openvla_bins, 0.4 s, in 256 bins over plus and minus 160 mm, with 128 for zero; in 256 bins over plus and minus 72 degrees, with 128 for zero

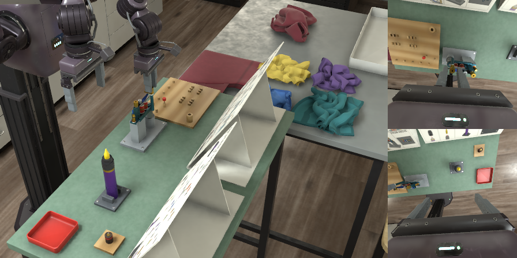R -272 -90 1243, -1 77 64, -44 57 -69, 110. L -134 -135 1525, 0 77 64, -40 59 -71, 22. Base. Camera 1047, 0 -77 -63

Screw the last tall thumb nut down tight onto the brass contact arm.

128 128 128 128 128 128 255 128 128 128 128 106 110 51 128 128 128
